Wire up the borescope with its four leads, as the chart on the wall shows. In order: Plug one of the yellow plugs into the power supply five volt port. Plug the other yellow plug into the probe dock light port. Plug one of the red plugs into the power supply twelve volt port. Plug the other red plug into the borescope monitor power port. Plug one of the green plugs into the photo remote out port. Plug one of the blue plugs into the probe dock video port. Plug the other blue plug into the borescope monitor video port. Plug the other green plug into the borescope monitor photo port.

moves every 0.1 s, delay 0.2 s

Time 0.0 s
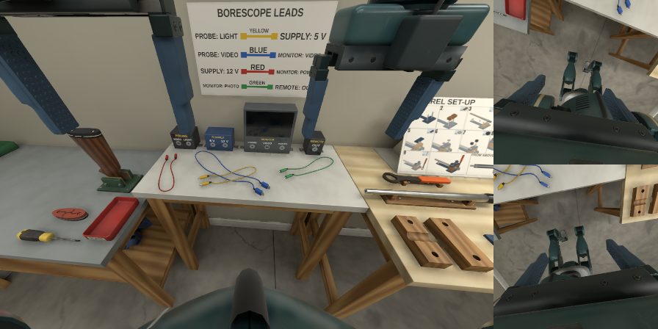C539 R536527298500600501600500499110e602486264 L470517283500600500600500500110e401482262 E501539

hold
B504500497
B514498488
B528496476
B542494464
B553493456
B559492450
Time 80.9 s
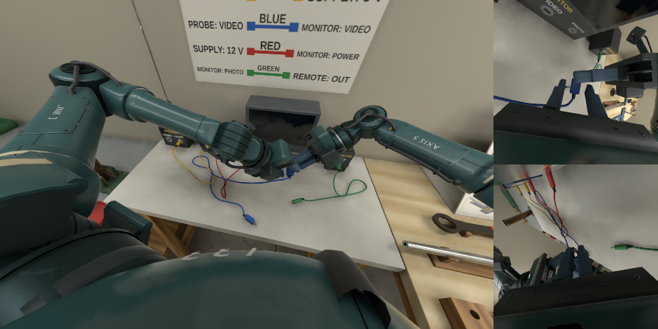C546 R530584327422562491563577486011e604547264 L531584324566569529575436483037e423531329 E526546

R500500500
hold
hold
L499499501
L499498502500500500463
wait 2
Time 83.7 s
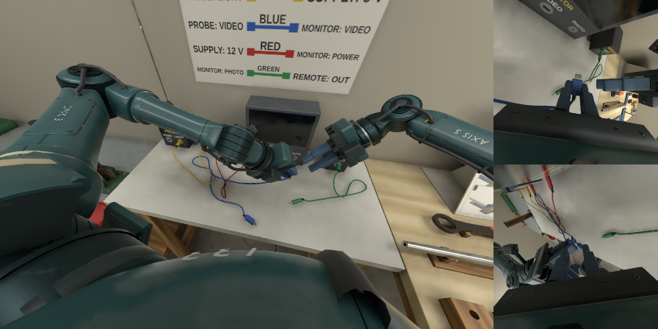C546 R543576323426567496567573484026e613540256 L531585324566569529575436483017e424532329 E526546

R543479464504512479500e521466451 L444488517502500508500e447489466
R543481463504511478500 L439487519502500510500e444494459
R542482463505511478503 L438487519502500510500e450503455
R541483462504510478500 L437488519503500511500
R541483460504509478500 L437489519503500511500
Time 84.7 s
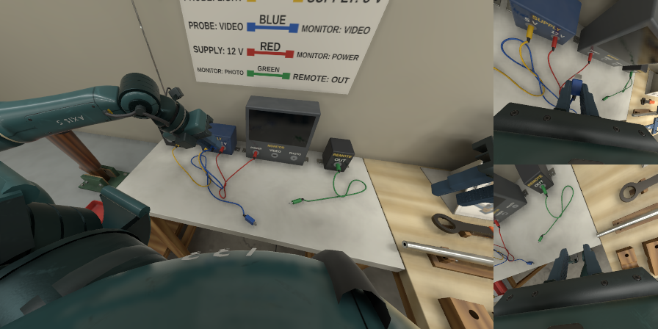C546 R590555282502595530590511458029e630519203 L471574341543583535590462480017e380540287 E526546

R515494485500501495500 L436498523502499511500e494515479
R508497493 L436503523502499511500e497511484
R503499498499500499500 L438508524503499512500e497506486
L445521525503500512500e498503490
L454534525502500511500
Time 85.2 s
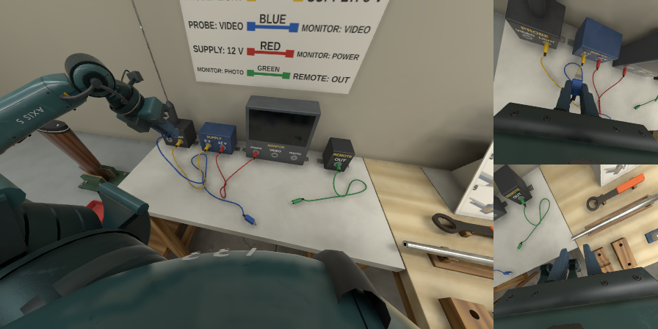C546 R599552273515594531590501456029e630522195 L441573351529588538595478478017e377545277 E526546

L467546526502499510500
L479550527503499509500
L489544528502500507500
L494534526
L498521521
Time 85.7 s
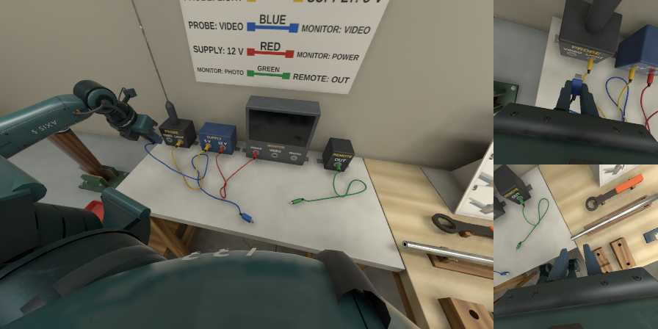C546 R599552273515594530590500455029e630521196 L419594366511590541598498478017e377543279 E526546

L501511515501500501500
L502504508
hold
L500500501
hold
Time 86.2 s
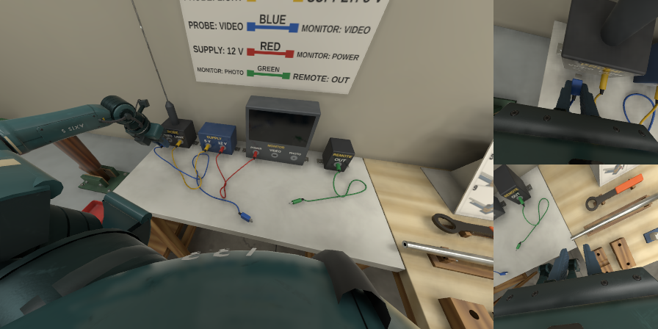C546 R599552273515594530590500455029e630521196 L418602374509590542598500478017e379541285 E526546

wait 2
L500501502
L501503504
L501503505
L501501505
L501500505
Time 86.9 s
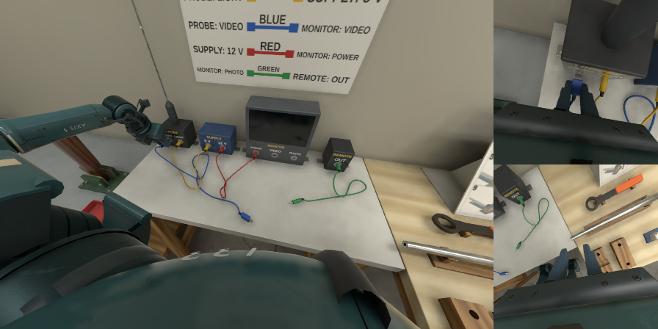C546 R599552273515594530590500455029e630521196 L419603375509590542598500478017e380540286 E526546

L501500505
L501499507
R500500500 L501499508
L500500500500500500500
hold
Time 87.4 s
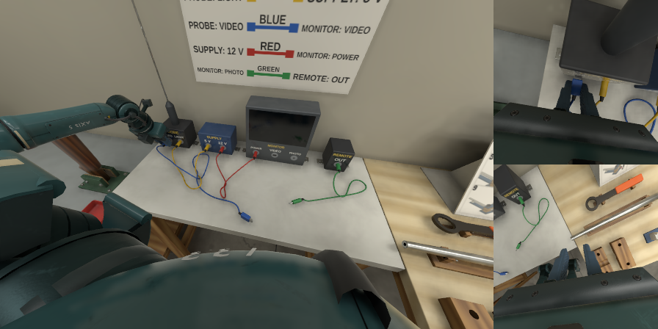C546 R599552273515594530590500455029e630521196 L419603377509591541598500478017e381540289 E526546

L500500499
hold
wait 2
L501499504501500500500
L502499507
L502499511
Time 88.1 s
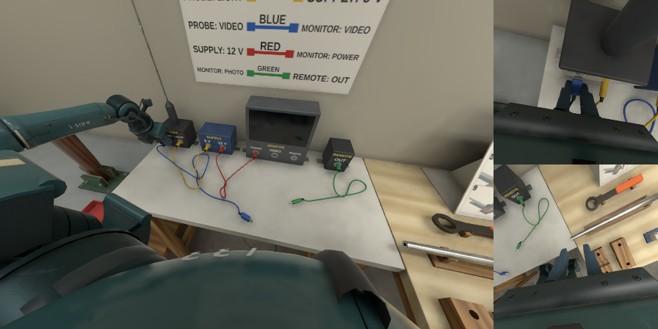C546 R599552273515594530590500455029e630521196 L419603377509591541598500478017e381540289 E526546

L503499513
L502499512
L501499508
L500499504
L500499499
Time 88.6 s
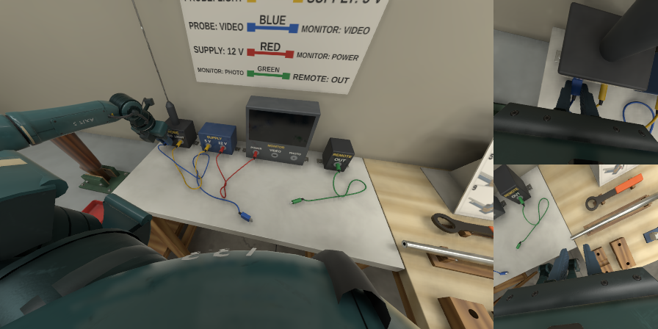C546 R599552273515594530590500455029e630522196 L419603379509591540598500478017e382539292 E526546

L500499498
hold
hold
L500499500500500500500
hold
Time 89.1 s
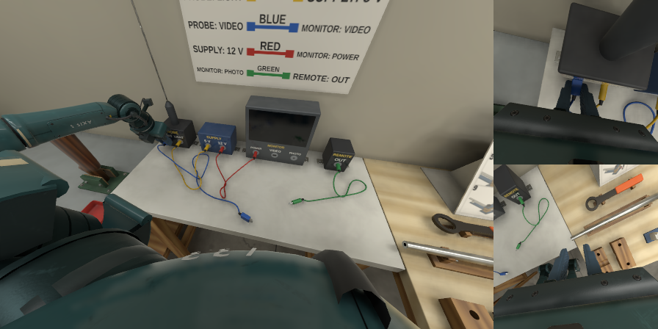C546 R599552273515594530590500455029e630521196 L419603378509590542598501479017e381539289 E526546

hold
hold
L500500500
hold
hold
hold
L500500500500500500516
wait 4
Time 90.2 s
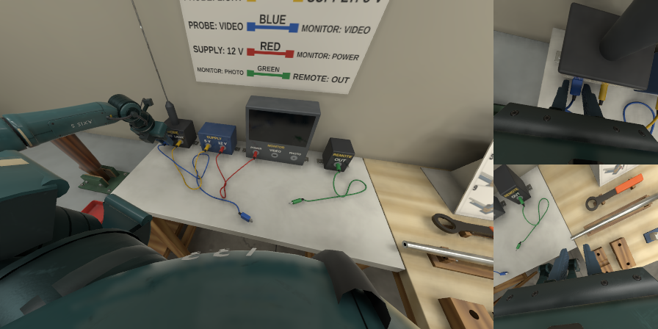C546 R599552273515594530590500455029e630521196 L419603378509590542598501479030e381539290 E526546

hold
R489505503499502500500 L500490491
R476510507498505501500 L502480482
R464515510496513502500 L510469477500501500500
R456519512494521504500 L521462476499503500497
R453521513493525506500e487477560 L529461474498504500500
